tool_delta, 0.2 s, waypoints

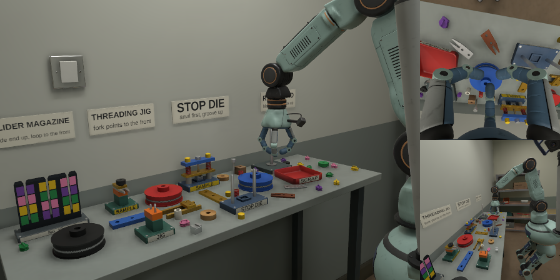R 199 284 1103, -1 100 0, -97 -1 -23, 24, tips 0 -20 132, 17 10 132, -17 10 133. Base. Camera 414, -1 20 98, 100 4 0

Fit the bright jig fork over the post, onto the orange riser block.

R483463510500501469499t500500500i500500500m500500500 B500500500
